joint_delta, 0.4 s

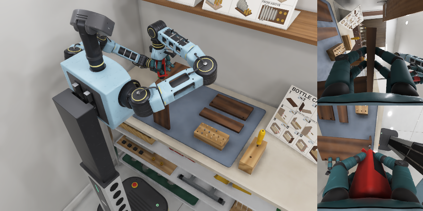R joints 103 31 -79 116 107 -101 -104, 359 -58 454, 0 -1 -100, -98 -19 0, 15, tips 20 -15 128, 19 16 129, -19 18 130, -19 -18 130. L joints 74 37 -117 71 -146 -59 34, 530 38 301, 14 -99 7, -10 5 99, 9, tips 18 13 130, 19 -12 130, -19 -12 130, -19 12 130. Torso joints 925. Base. Camera -395 -849 1291, 47 53 -71, 69 -72 -8

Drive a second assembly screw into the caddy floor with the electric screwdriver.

R501500501500501500501485t499528483i500457465m500455466r500545466 L499501501503503501499491t500470481i500544463m500544461r500457463 B500500500
